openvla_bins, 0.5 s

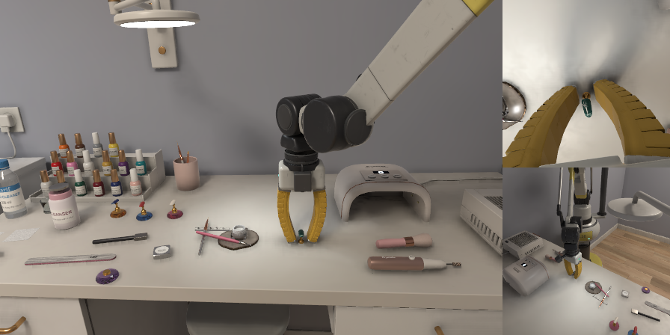R 105 148 708, 5 95 32, 100 -2 -9, 22. Camera 379, -5 -95 -32

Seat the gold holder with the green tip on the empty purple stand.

128 128 128 128 128 128 12
